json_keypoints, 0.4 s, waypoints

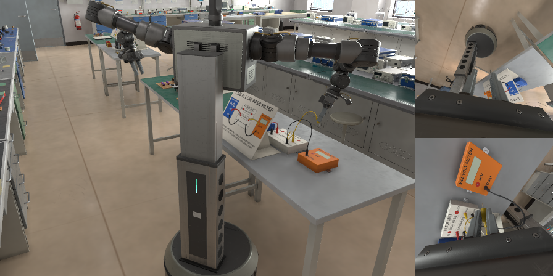R 243 -484 218, -30 30 -90, -95 -4 30, 12. L 178 530 372, -11 -43 -90, 97 -26 1, 30. Base. Camera -1416 -628 838, 83 38 -42, 41 -91 -1
{"right": {"points": [279.4, -520.1, 327.1, 258.0, -483.6, 213.7, 227.9, -485.0, 223.3]}, "left": {"points": [190.4, 582.4, 479.6, 201.6, 523.9, 372.5, 153.7, 536.9, 371.9]}, "base": [0.0, 0.0, 0.000]}

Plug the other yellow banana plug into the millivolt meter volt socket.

{"right": {"points": [238.4, -556.9, 261.6, 216.7, -485.6, 167.0, 197.5, -490.4, 169.9]}, "left": {"points": [190.9, 583.3, 479.5, 201.9, 524.0, 372.8, 154.0, 537.0, 372.2]}, "base": [0.0, 0.0, 0.001]}
